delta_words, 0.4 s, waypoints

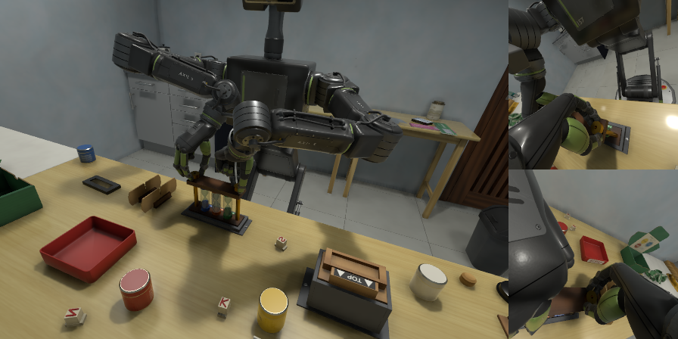R -138 335 580, -1 100 1, -80 0 -60, 19, tips 15 29 124, 24 63 125, 6 63 125, -10 40 64, -21 39 58. L -18 333 529, 0 100 1, 35 1 -94, 19, tips 14 -29 124, 24 -63 126, 7 -63 125, -10 -40 63, -21 -39 57. Base. Camera 466, 3 48 88, 100 -7 0

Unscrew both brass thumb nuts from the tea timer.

R left 1 away 1 ccw 43 close 15t501511497i499493498m500495498r500500495l501501497 L right 1 down 1 ccw 43 close 15t503486496i498509497m499506497r500500496l500500497 B500500500
